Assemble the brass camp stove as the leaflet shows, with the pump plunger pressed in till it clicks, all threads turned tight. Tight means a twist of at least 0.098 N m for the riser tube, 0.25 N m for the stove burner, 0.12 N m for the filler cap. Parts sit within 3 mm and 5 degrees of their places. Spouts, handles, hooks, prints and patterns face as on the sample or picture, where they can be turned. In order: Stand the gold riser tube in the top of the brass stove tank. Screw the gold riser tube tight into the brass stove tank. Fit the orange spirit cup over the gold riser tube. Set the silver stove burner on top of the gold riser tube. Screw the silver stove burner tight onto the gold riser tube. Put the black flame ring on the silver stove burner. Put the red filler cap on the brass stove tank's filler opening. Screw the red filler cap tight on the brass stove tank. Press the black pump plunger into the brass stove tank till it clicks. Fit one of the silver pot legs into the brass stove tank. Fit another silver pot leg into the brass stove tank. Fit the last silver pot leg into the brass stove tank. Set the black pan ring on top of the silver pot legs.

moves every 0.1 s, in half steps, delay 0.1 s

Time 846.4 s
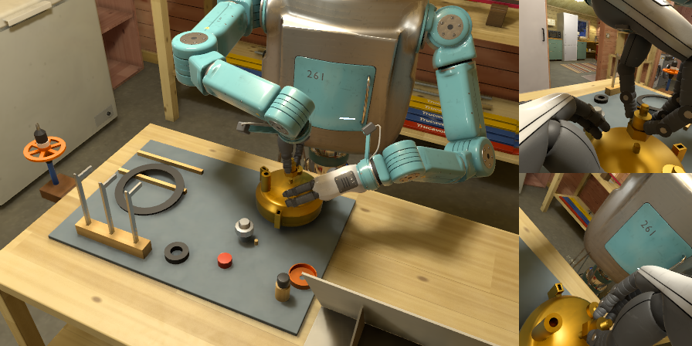C539 R519664455500600500529500596013t515532624i522559625m504560625e469615482 L525674447447566553575508566066t515494624i521413626m504413625e625673474

hold
hold
Rt501511497m500496499 Lt490499499
hold
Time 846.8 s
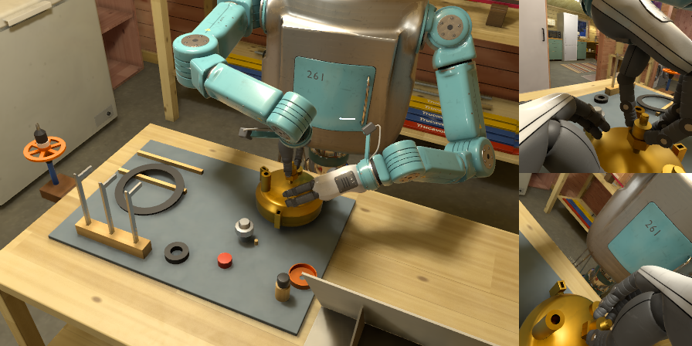C539 R519665455500600500528500596014t516531624i522559625m504560624e469616482 L525674447447566553575508566066t515494624i521413626m504413625e625673474

hold
R499504498
R499506498
R499508498
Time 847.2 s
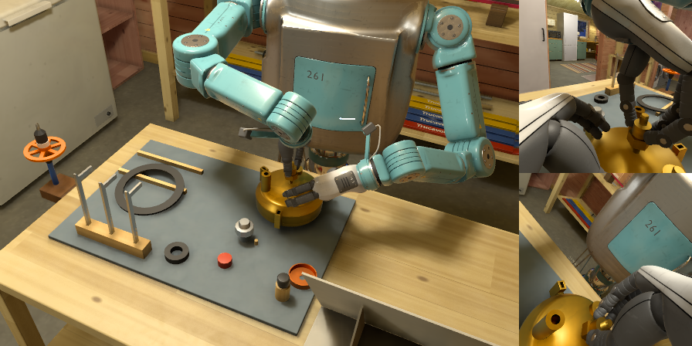C539 R519665455500600500528500596013t516531624i522559625m504560625e469616482 L525674447447566553575508566066t515494624i521413626m504413625e625673474

R499508498 Lt491499500
R499510498 Lm500501500
R499510498
R499508498
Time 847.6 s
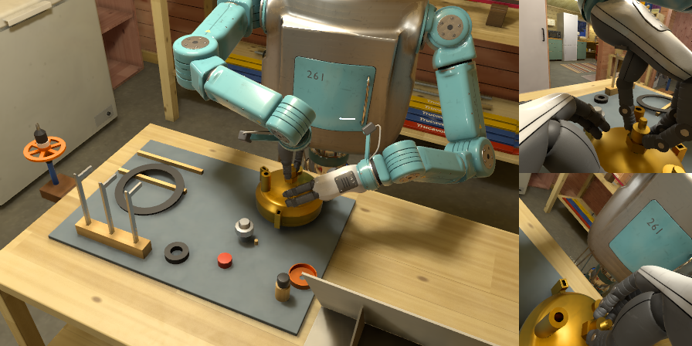C539 R518667455500600500528500596013t516531624i522559625m504560625e469617482 L525674447447566553575508566066t515493625i521413626m504413625e625673474

hold
Lt497499500i500501500
R501500497t500511497i499492498 Lt499494500i500504500m500502500
Lt500490500i500507500m500504500
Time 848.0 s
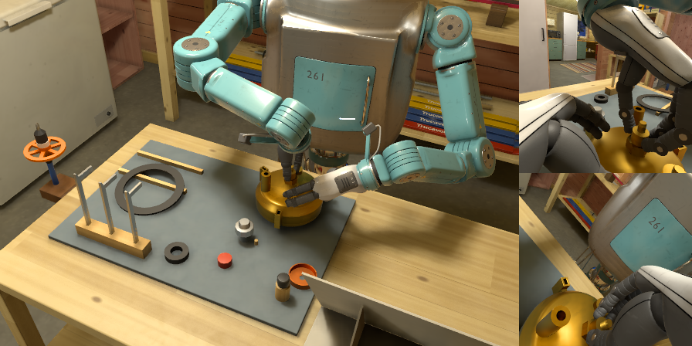C539 R518668455500600500528500596013t516531624i522559625m504560625e469618482 L525674447447566553575508565065t516493625i521414626m505413625e625673474

Rt500512497i499491497m501495498
R500500500500504500500t500514495i499490496m501494497 Lt498492500i500503500m499503500
R502500499500520500500t500515495i499489496 Lt498494500i500499500m499502500
R502500499500540500500i499490496 Lt498496500i500497500
